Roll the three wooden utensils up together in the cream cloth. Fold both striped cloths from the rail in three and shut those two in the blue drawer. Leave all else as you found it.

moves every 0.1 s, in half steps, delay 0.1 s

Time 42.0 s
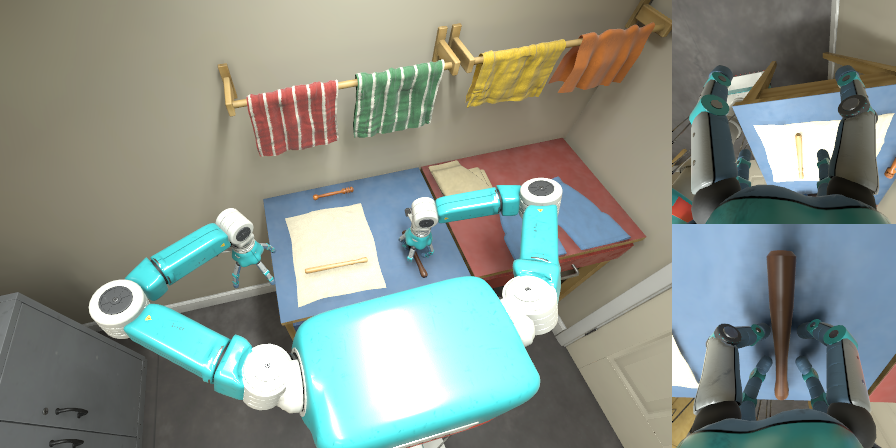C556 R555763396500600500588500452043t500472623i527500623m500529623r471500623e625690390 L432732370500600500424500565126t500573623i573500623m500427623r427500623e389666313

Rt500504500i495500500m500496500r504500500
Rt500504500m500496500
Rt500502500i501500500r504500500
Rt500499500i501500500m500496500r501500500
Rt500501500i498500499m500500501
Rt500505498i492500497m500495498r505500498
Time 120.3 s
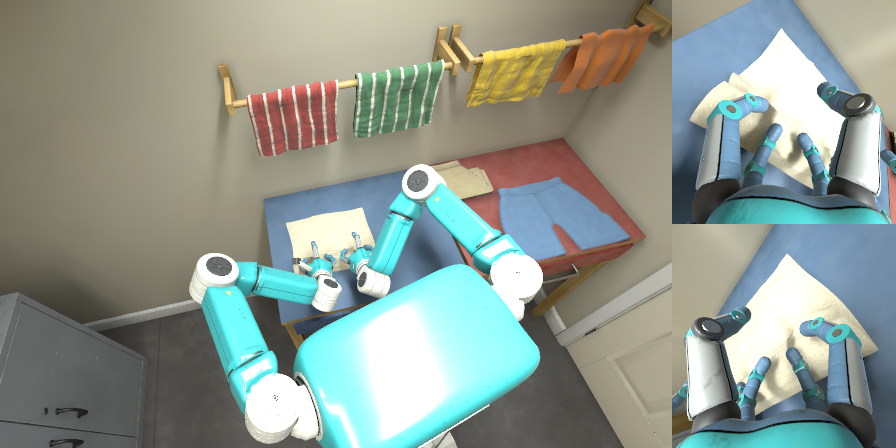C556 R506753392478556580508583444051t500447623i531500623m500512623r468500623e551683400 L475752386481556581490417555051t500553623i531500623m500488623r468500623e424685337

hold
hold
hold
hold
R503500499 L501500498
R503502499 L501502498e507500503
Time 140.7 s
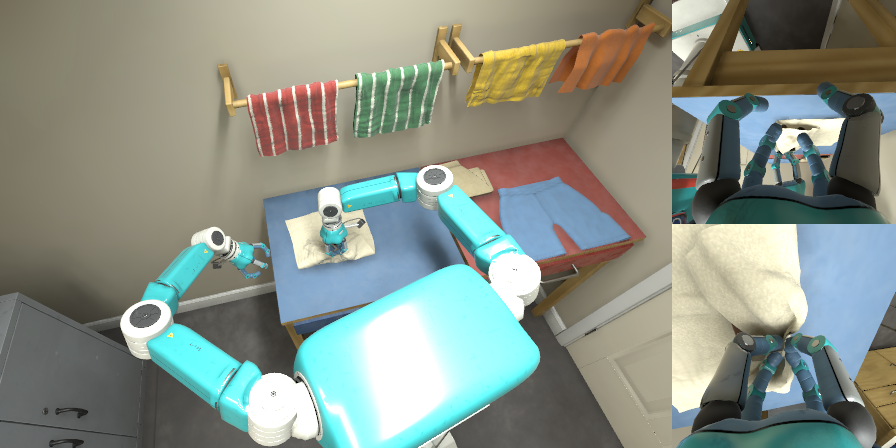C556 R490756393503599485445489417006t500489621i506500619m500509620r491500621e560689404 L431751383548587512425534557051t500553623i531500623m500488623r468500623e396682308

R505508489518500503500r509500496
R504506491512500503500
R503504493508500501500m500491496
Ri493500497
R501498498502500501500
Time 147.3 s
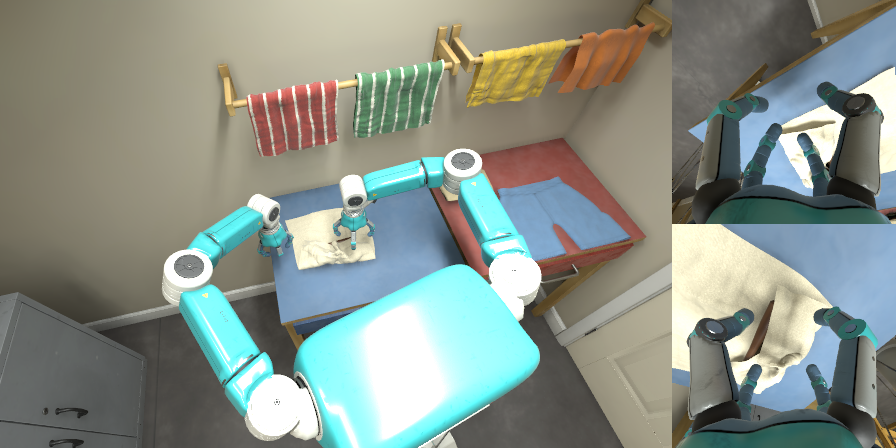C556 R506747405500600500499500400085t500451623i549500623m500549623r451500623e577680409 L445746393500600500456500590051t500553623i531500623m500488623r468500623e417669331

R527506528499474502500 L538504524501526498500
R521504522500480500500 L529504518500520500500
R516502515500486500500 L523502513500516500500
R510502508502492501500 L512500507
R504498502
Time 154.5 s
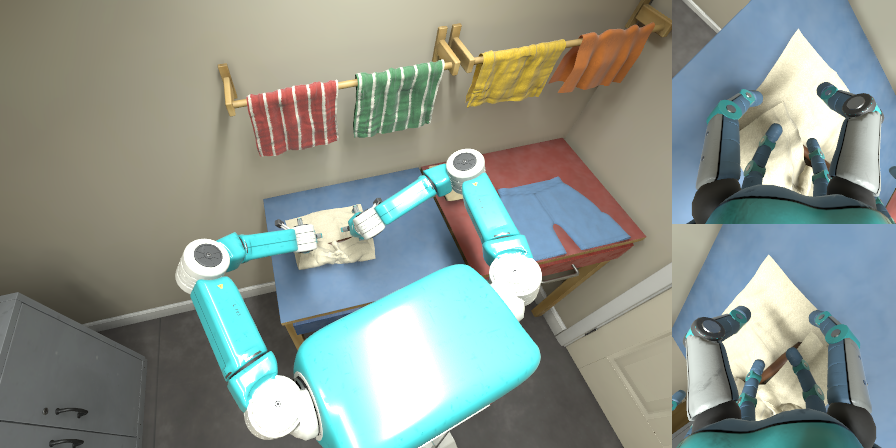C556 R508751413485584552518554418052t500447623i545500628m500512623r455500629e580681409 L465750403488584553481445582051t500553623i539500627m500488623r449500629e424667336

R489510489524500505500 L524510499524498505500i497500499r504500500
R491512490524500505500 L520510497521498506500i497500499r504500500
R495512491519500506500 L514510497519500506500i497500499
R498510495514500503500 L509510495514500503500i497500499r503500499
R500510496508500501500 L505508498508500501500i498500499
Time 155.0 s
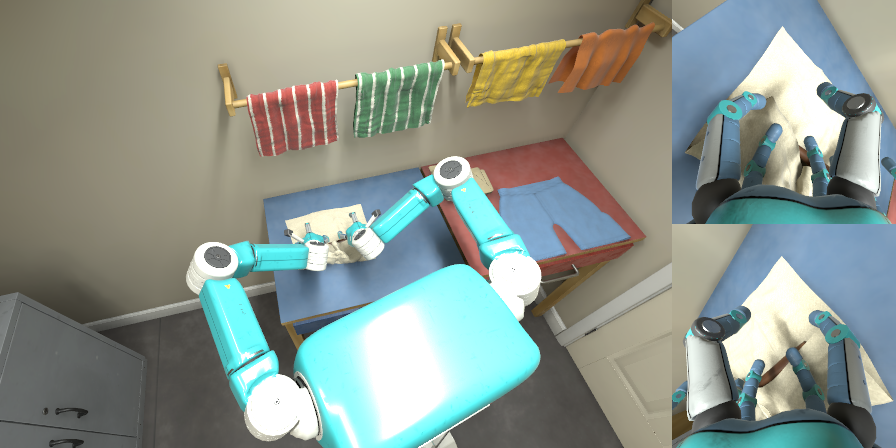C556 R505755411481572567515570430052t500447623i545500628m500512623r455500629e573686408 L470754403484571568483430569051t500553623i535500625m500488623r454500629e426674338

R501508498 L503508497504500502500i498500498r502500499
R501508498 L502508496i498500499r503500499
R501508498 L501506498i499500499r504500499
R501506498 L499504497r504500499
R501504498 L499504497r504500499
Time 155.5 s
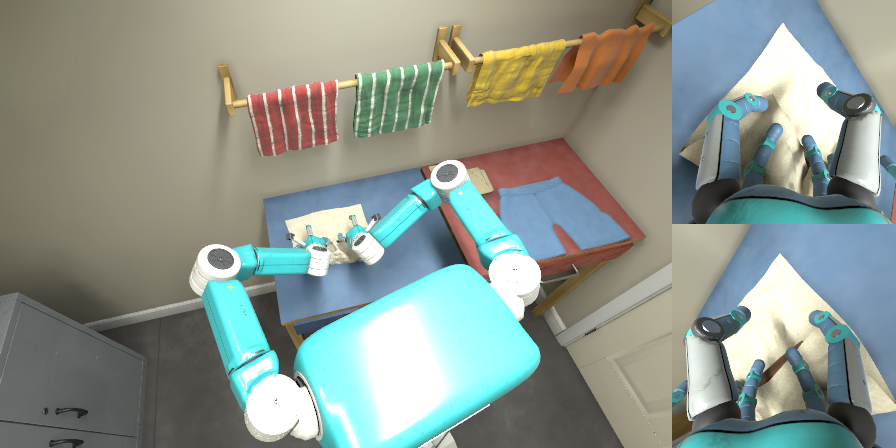C556 R505757411481570569514572432051t500447623i545500629m500511623r455500629e572689407 L470756403483569570483428567050t500553623i532500623m500489623r459500627e426677339

Lm500497501
L501502498m500495503r503500499
Rm500504502 Lm500492503r503500499
Rm500506502 Lm500490504r503500499
Lr503500499
R502500496m500506502 L502502496r503500499
R503500493 L501502492m500491503r503500499
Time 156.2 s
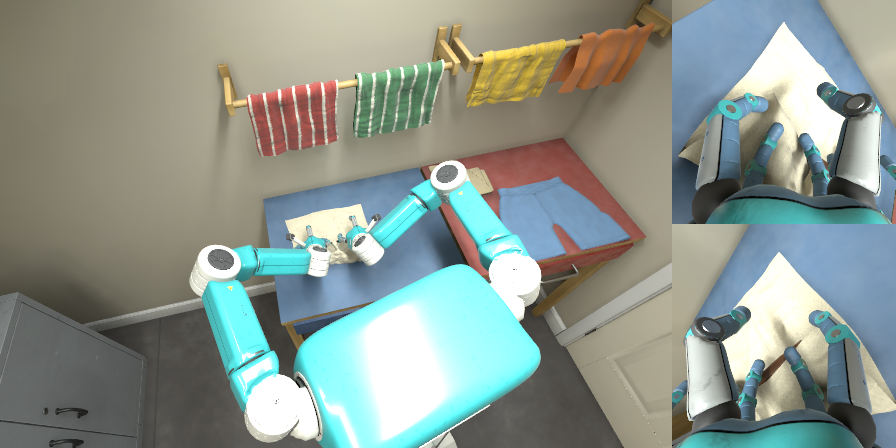C556 R505758411481570569514571431049t500447623i545500628m500509622r455500629e572689407 L470756403483570570483428568049t500553623i532500623m500490623r465500625e426678339

R505500487 L503502486r502500498e498498499
R508500481 L504502480r502500499e500498500
R508500475 L506502474m500492503r501500499e498502499
R509502473 L505502472m500492502e498502499
R509502471 L506504470m500492502
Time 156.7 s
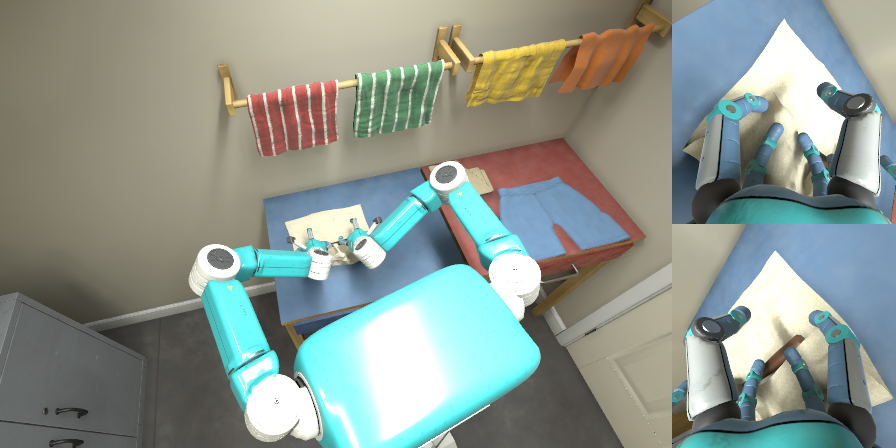C556 R506757407481570569514571431049t500447623i545500629m500509622r455500629e571690407 L471756400483570570483428568049t500553623i532500623m500490623r468500623e426677338

R509502471e487504495 L508504471m500492502
R509502471m500506502 L508502471m500491503
R508502471m500506502 L508502471498500499500m500490504
R509504471498500499500m500504502 L508502471496500498500m500492503
R509502473496500498500m500503501 L507502473496500498500m500494503
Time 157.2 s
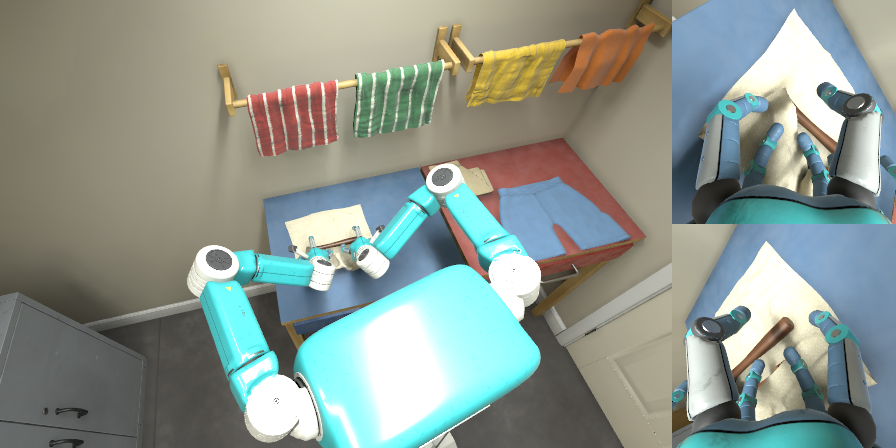C556 R508758399481570569514571431048t500447623i545500629m500509621r455500629e569692406 L473756392483570569483429568049t500553623i532500623m500490622r469500623e425677338

R508500471494500498500 L506502470494500498500m500497502
R508500471494500498500m500503502e486496497 L506502470494500500500m500498501
R509500473494500498500e484490496 L505502472494500500500m500498501
R508500475494500498500e484488496 L504500474494500498500
R508502475493500497500m500502501r500500499e490492498 L502500475493500497500
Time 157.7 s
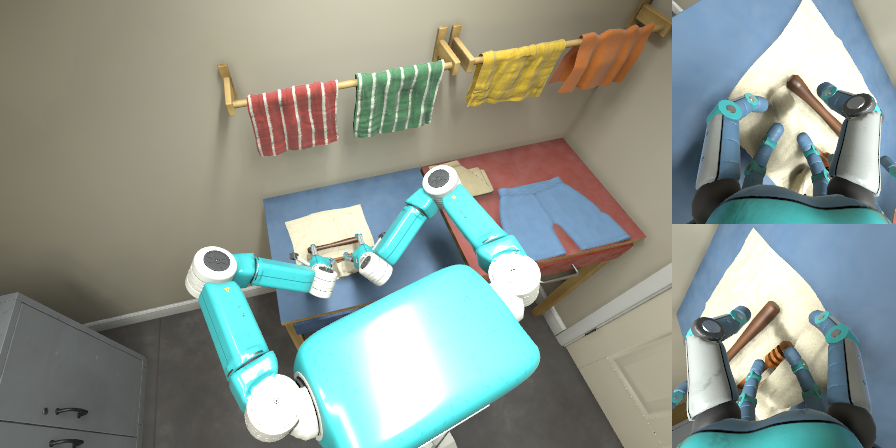C556 R510758392482573565515568428049t500447623i545500628m500510622r456500629e566692406 L475757385484573566483432571049t500553623i532500623m500490622r469500623e424677337

R509504478488500497500e500498500 L503502477490500498500
R510508480486500497500 L501504481488500497500
R508508486489500495500 L499506482488500497500
R508508486489500495500 L497506481488500497500
R508508486488500497500m500504502 L494508483488500497500
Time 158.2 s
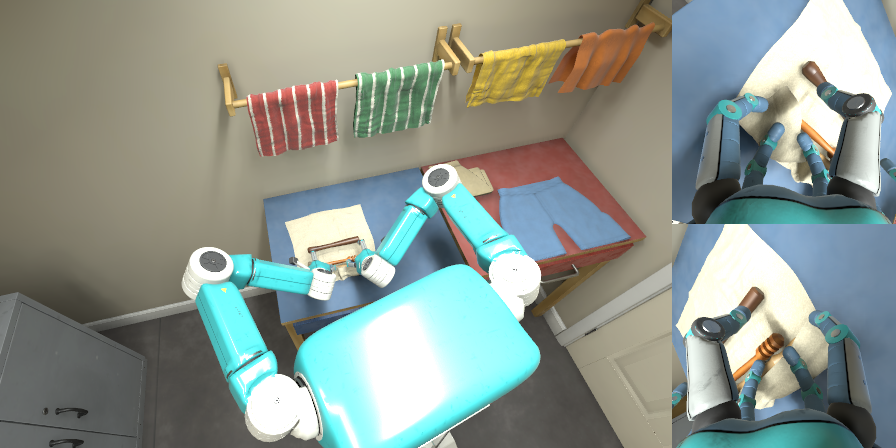C556 R512760387484580558517561422046t500447623i545500628m500507620r456500628e566691406 L475759379486579559481439577047t500553623i532500623m500492621r469500623e423676336

R509512489488500497500r500500501 L493512484490500498500e495498496
R510518491489498495500 L491516485490500498500i502500501e494498498
R511522489490498494500r501500500 L489520485488500497500i504500502
R512522486489498491500r502500500 L486520486487500499500i502500501
R511516489489498491500m500505503 L487512495490500498500i499500500
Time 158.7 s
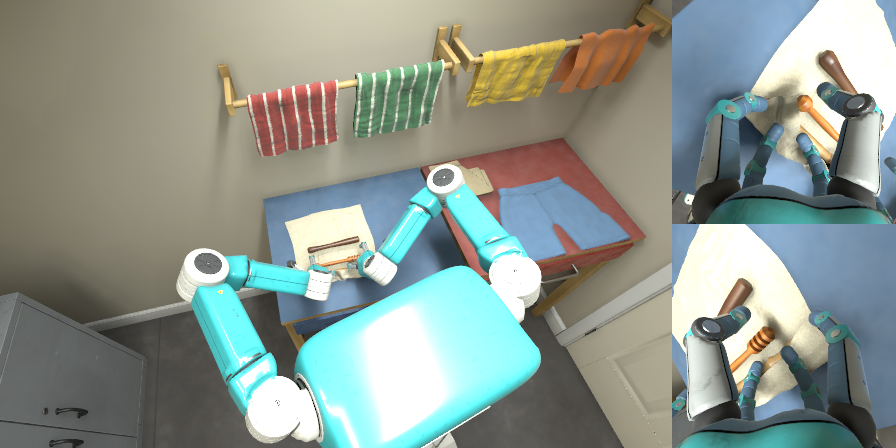C556 R514761384484584551516553417041t500447623i545500629m500502617r453500628e569692406 L474760374489585552480447582050t500553623i533500623m500490622r470500622e421675335

R515516484488496493500 L490508487490500498500
R516516483488496493500m500505503r501500500 L493502486490500498500
R516516483490496492500m500505503 L492498488492498499500
R512514486492496493500e501502498 L492498493494498500500
R512514487494496493500e501502498 L494498493496500500500
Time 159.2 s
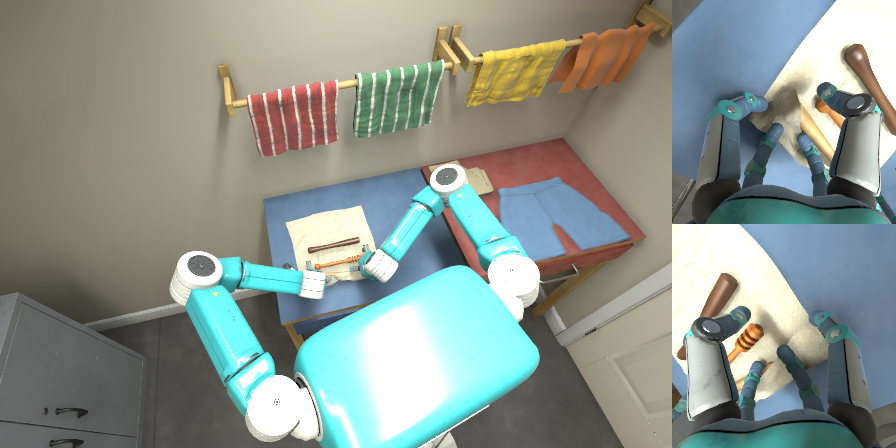C556 R515762382486589544517546413038t500447623i545500629m500498615r453500628e571693407 L472763370491589544479455587049t500553623i532500624m500490622r469500623e418674333

R511512489495496496500e501502498 L495498496497500501500
Rm500505503r501500500e502504501
hold
R504510495500496496500m500505503
hold
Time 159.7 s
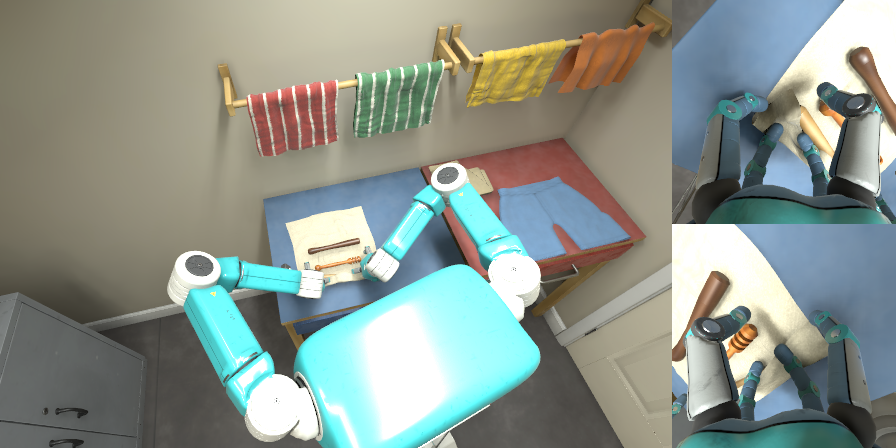C556 R517763380487590541518543411035t500447623i545500629m500495612r453500628e572692407 L471763369491591542479458588049t500553623i532500624m500490622r469500623e418673332

hold
Rm500505503
hold
hold
hold
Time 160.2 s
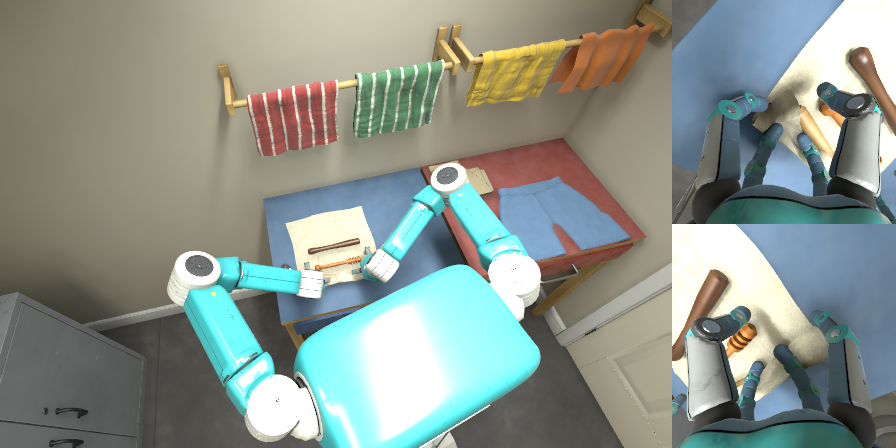C556 R517763380488591541518542411034t500447623i545500629m500495611r453500628e572692407 L471763369491590542479457588050t500553623i532500624m500489623r469500623e418673332

hold
R503504497 L500492500496500498500
R503502497 L502484501494500500500
R501496498 L502474501492500499500
R501490498 L503468499487500499500
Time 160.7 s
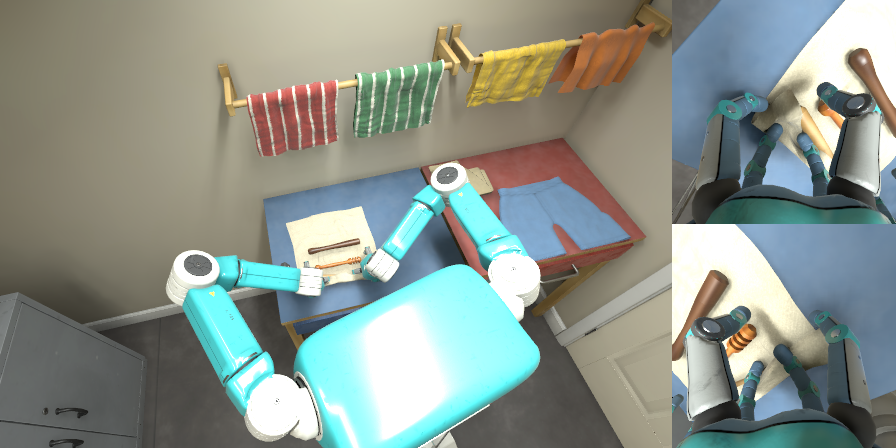C556 R517763380488591540519542411034t500447623i545500629m500495611r453500628e572692407 L470761369491591539479460589051t500553623i532500624m500489623r469500623e418672332

R501490498 L500468500484500498500
R500492500m500505503 L500474500482500497500e509468499
R500494500m500505503 L504478502478500495500
Rm500505503 L509482499474500494500
Rm500505503 L515486500473500493500
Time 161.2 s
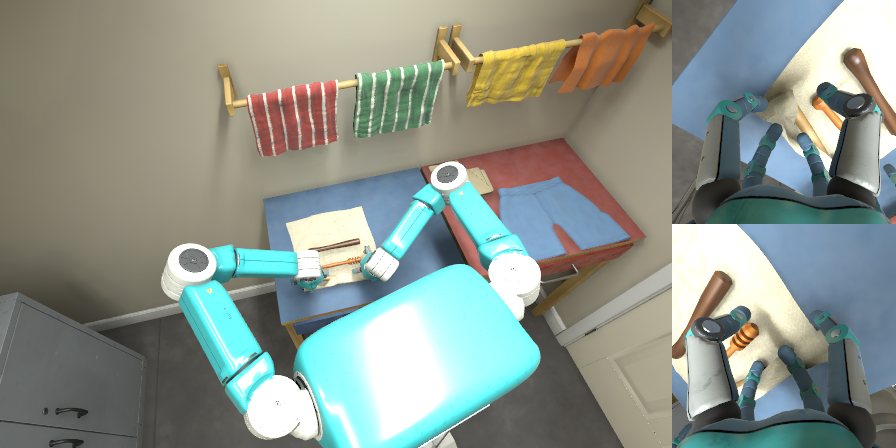C556 R517761380488591540520542411040t500447623i545500629m500501616r454500628e572690407 L471755370494597525478474594051t500553623i532500624m500488623r469500623e419663332

Rm500505503 L520488499473500493500
Rm500505503 L524490499473500493500
Rm500505503 L527490498473500493500
L529490499473500493500
L529492499473500493500
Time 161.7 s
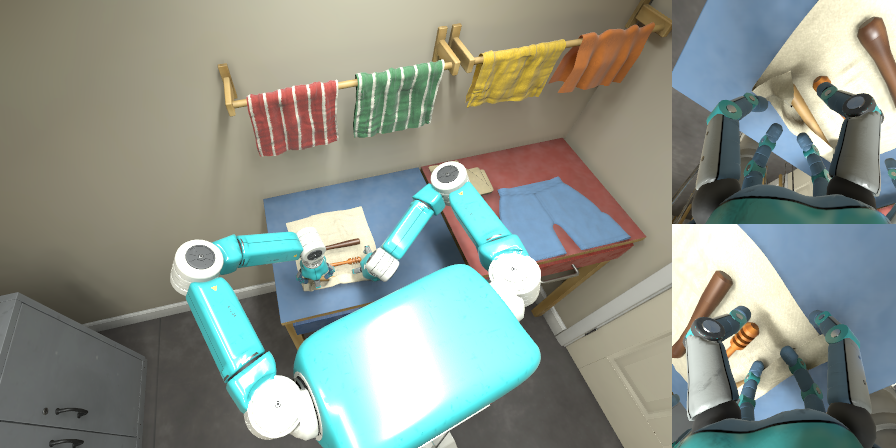C556 R517761380488591540520542411043t500447623i545500629m500504618r454500628e572690407 L476752369500600500477500597051t500553623i532500624m500488623r469500623e422665335

L527494498473500493500
L524494499473500493500
L520494499473500493500
L515496500475500492500
L509498499481500494500
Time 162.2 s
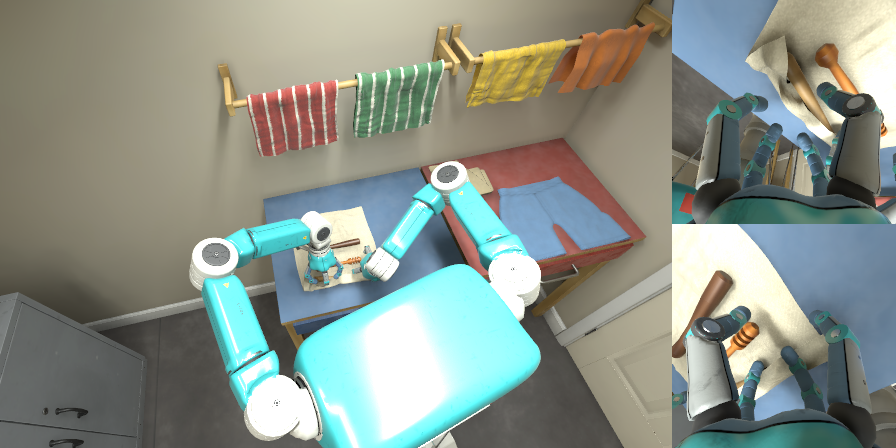C556 R517761380488591540520542411044t500447623i545500629m500504618r454500628e572690407 L483751369506596474478527594051t500553623i532500624m500488623r469500623e428671339

L505500498486500497500
L503504499492500499500
L501510498
L499514497
L501518498
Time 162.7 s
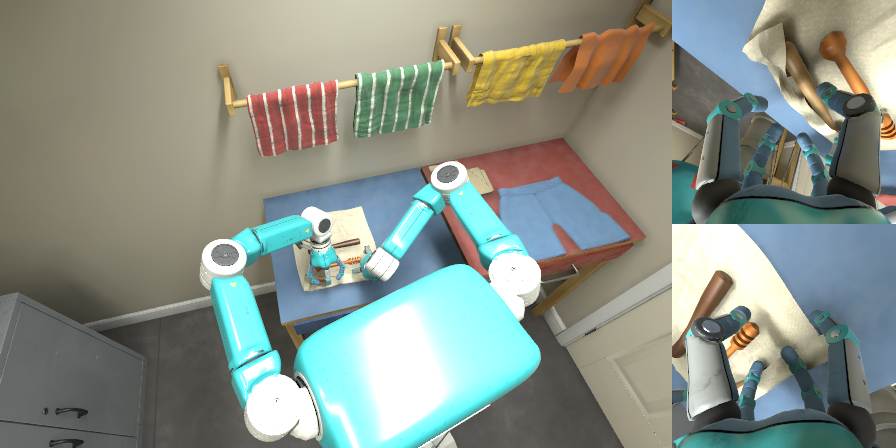C556 R517761380488591540520542411044t500447623i545500629m500504618r454500628e572690407 L484752368509592463479538590051t500553623i532500624m500488623r469500623e431676341

L500520500
L501518498
L501514498
L501510498
L500504500
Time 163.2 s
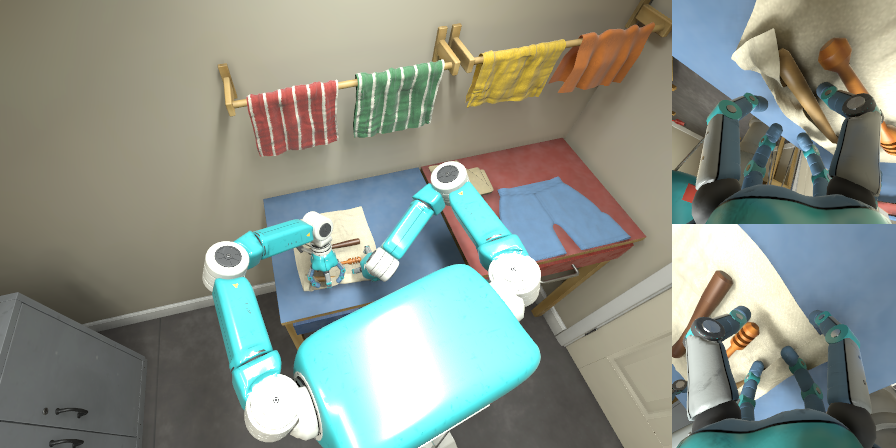C556 R517761380488591540520542411044t500447623i545500629m500504618r454500628e572690407 L484757368509593463479538590051t500553623i532500624m500488623r469500623e432679341

L500500500
hold
hold
L501492498
L501484498
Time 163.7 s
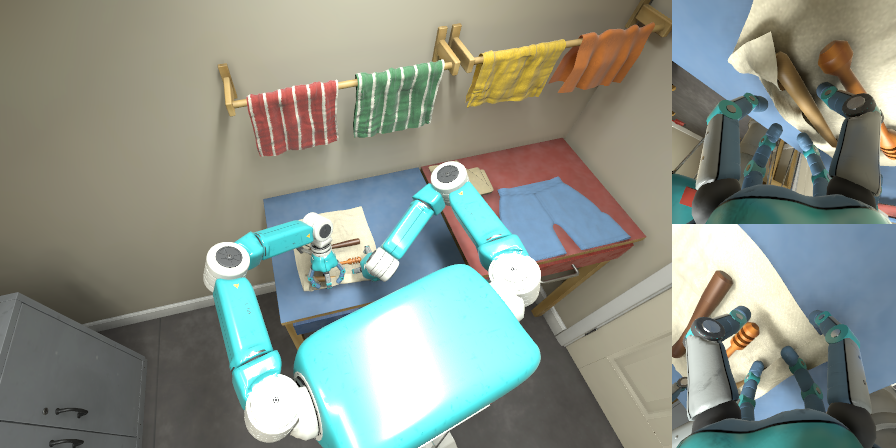C556 R517761380488591540520542411044t500447623i545500629m500504618r454500628e572690407 L484758368509593463479538590051t500553623i532500624m500488623r469500623e432680341

L500476500
L501474498
L501474498
L501476498
L500482500498500499500
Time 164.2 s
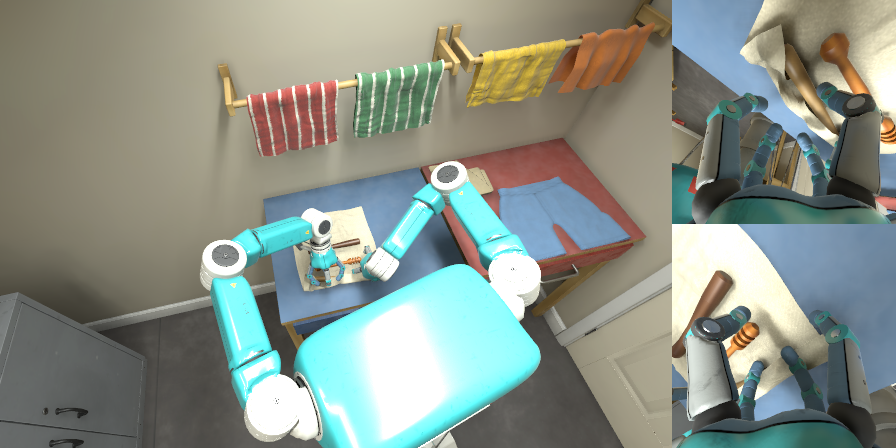C556 R517761380488591540520542411044t500447623i545500629m500504618r454500628e572690407 L484752368509593463479538590051t500553623i532500624m500488623r469500623e431676341

L497490503494500498500
Rm500504502 L489496506492500499500
L482498508490500498500
L473500513490500498500
L467498517491500496500
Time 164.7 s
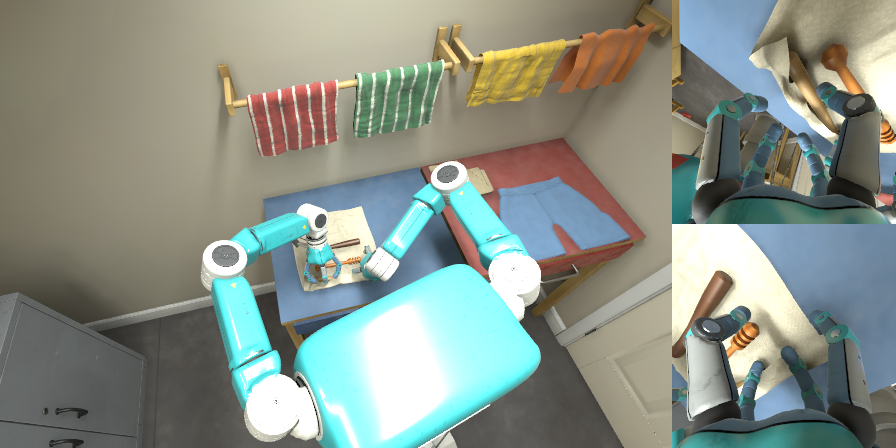C556 R517761380488591540520542411044t500447623i545500629m500504618r454500628e572690407 L481751370511590458480544588051t500553623i532500624m500488623r469500623e431677341

L459498520490500498500
L454498522490500498500
L454498522490500498500
L455498521492500499500
L463498517494500498500
